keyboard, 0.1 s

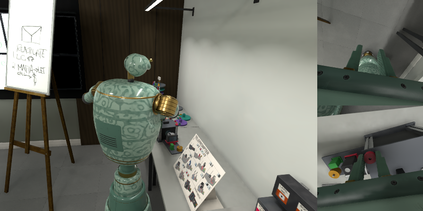R 46 765 1564, 0 100 -1, -31 1 95, 24. L -488 735 1765, 0 100 0, 97 0 24, 35. Base. Camera 919, 1 35 94, 100 -4 0

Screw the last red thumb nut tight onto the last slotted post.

R> x12
